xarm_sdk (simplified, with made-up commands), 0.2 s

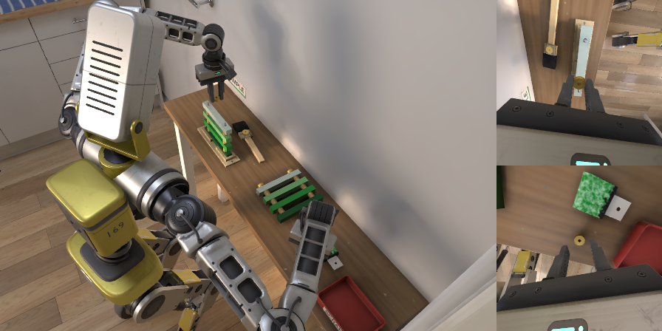R 272 -417 49, 0 0 -100, 24 -97 0, 38. L 444 103 221, 0 -1 -100, -92 39 0, 21. Base. Camera -201 -595 973, 50 43 -76, 67 -74 2
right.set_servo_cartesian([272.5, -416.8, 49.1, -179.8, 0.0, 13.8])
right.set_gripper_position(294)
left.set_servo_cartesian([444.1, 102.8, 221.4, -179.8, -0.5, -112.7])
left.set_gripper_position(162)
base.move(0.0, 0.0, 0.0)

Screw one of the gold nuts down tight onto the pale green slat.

right.set_servo_cartesian([272.5, -416.7, 49.1, -179.8, 0.0, 13.8])
left.set_servo_cartesian([449.0, 148.2, 210.7, -179.9, 0.1, -92.7])
left.set_gripper_position(0)
base.move(-0.1, 0.0, 0.0)
